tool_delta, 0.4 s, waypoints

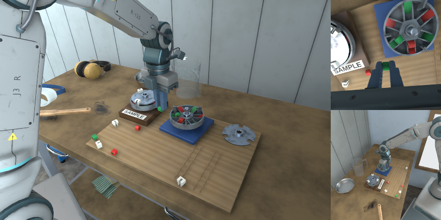R -38 402 603, -1 100 0, 73 0 -69, 13. Camera 1371, -3 57 82, 100 6 0

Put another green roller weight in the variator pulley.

R574543489500500490496
